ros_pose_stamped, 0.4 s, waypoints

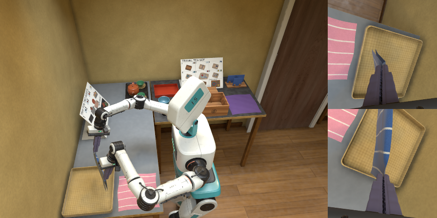R 628 -88 1041, 27 24 -93, 89 29 34, 2. L 548 119 1040, 36 1 -93, 86 39 33, 2. Base. Camera 310 938 2227, -8 -75 -65, -99 11 0
right_pose: {position: {x: 0.6283, y: -0.0884, z: 1.0412}, orientation: {x: 0.567, y: 0.803, z: 0.180, w: 0.044}}
right_gripper: {position: 0.0019}
left_pose: {position: {x: 0.5481, y: 0.1191, z: 1.0403}, orientation: {x: 0.541, y: 0.821, z: 0.102, w: 0.150}}
left_gripper: {position: 0.0017}
base: {forward: 0.0000, left: 0.0000, turn_left: 0.000}

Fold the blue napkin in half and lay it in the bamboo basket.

right_pose: {position: {x: 0.6899, y: -0.0739, z: 1.0175}, orientation: {x: 0.643, y: 0.688, z: 0.290, w: 0.171}}
right_gripper: {position: 0.0024}
left_pose: {position: {x: 0.6627, y: 0.1477, z: 1.0158}, orientation: {x: 0.603, y: 0.723, z: 0.203, w: 0.269}}
left_gripper: {position: 0.0000}
base: {forward: -0.0001, left: 0.0000, turn_left: 0.000}
